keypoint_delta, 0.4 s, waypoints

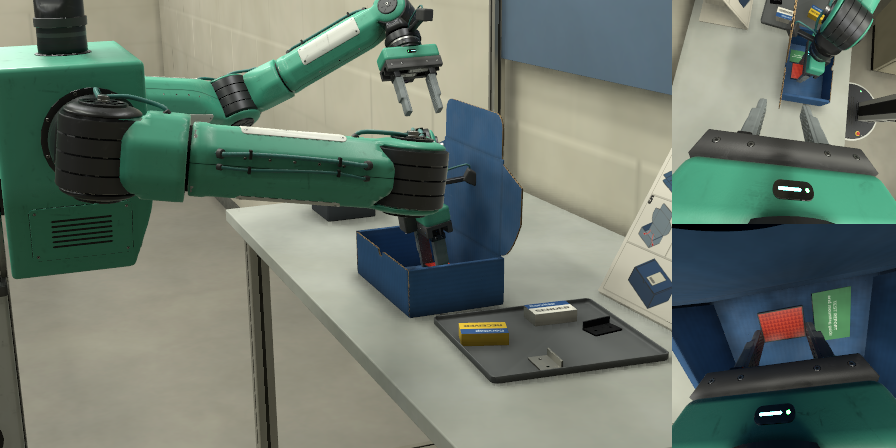R 153 567 1767, 16 98 8, 32 2 -95, 61. L 151 322 1970, 20 79 -58, -95 2 -31, 50. Base. Camera 602, -1 27 96, 100 3 0

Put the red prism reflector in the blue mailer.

R499516500496500514505500488 L499500501 B500500500
